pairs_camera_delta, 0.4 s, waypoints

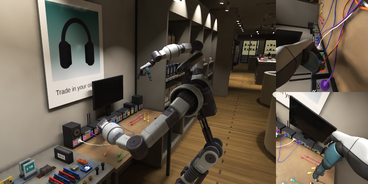R 64 -135 1931, -1 97 24, -86 -13 49, 85, tips 21 -14 152, 22 129 153, 8 55 93. L -347 361 1772, -63 52 58, -49 32 -81, 0, tips 19 -43 153, 24 -70 155, 9 -56 78. Base. Camera 835, 1 -97 -24

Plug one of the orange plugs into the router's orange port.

R: position x=+0 y=+0 z=+0 rotation rx=+0.0 ry=+0.0 rz=+0.1 grip=+1 thumb thumb_x=+0 thumb_y=+0 thumb_z=+0 index index_x=+0 index_y=+0 index_z=+0 middle middle_x=+0 middle_y=+0 middle_z=+0 | L: position x=-5 y=+1 z=-1 rotation rx=-0.1 ry=-0.2 rz=+0.1 thumb thumb_x=+3 thumb_y=-9 thumb_z=-3 index index_x=+1 index_y=+8 index_z=-2 middle middle_x=+0 middle_y=+0 middle_z=+0 | base forward=+0 left=+0 turn_left=+0.0
